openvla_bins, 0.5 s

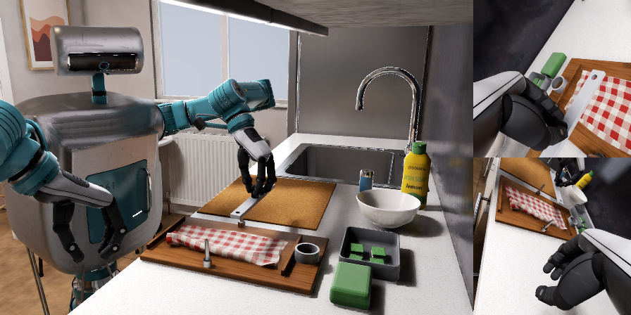R -220 141 591, 1 97 25, 86 -14 50, 20, tips 15 29 124, 21 64 125, 4 64 125. L 42 71 873, 1 97 26, -70 -18 69, 9, tips 15 -32 124, 22 -55 125, 4 -56 125. Base. Camera 1322, -1 -97 -26

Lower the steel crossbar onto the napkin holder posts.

128 128 128 128 128 128 54 128 128 128 128 128 128 128 128 128 84 146 91 127 127 127 0 128 128 128 128 128 128 128 128 128 128 128 128
